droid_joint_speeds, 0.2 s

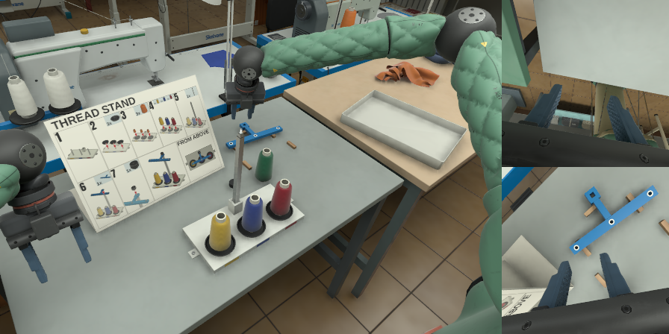R joints 117 39 -124 96 -88 69 -99, 883 -246 152, 25 -13 -96, -45 -89 0, 40. L joints 99 63 -94 114 -64 107 -125, 608 338 182, -43 0 -90, 0 -100 0, 63. Torso joints 543. Base. Camera 164 304 745, 57 -48 -67, -59 -80 8

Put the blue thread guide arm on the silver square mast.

[-0.26, 0.11, 0.14, -0.46, 0.39, 0.04, -1.20, 0.63, 0.00, 0.00, 0.00, 0.00, 0.00, 0.00, 0.00, 0.43, 0.000, 0.000, 0.000, 0.00]
